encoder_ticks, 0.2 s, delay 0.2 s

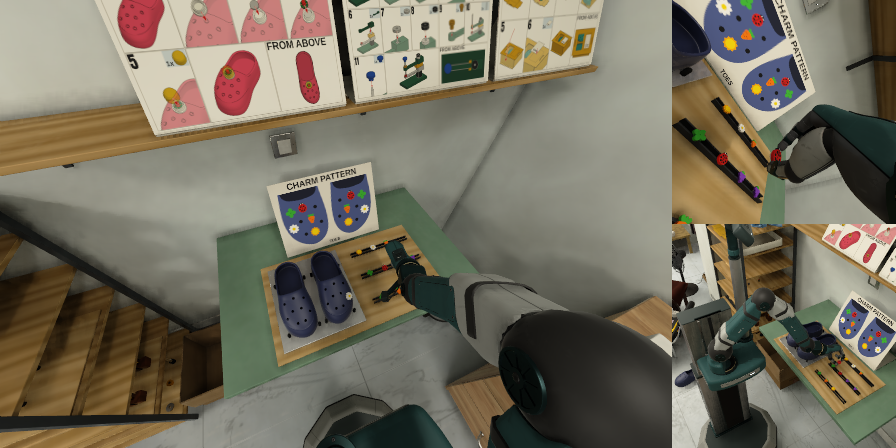R joints -67 33 119 -32 -26, 291 550 972, 40 28 -87, 2 95 31, 11, tips 15 28 125, 15 64 125, 7 44 72. Torso joints 671. Base. Head 70 50. Camera -34 245 1618, 22 60 -77, 94 -34 0
1282,2421,3405,1689,1753,11,15,28,125,15,64,125,7,44,72,671,0,0,2048,2843,2618

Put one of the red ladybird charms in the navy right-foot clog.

1274,2390,3457,1659,1759,0,15,31,124,15,60,125,6,44,71,671,0,0,2048,2843,2618
